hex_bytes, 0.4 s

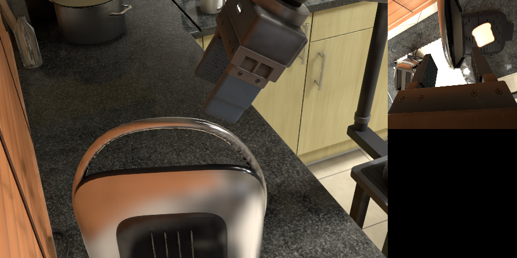R 15 287 441, -51 86 -7, -11 1 99, 60. Camera 728, -2 61 79, 100 4 0

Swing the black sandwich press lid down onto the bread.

85777B83F7FA8AE84464B
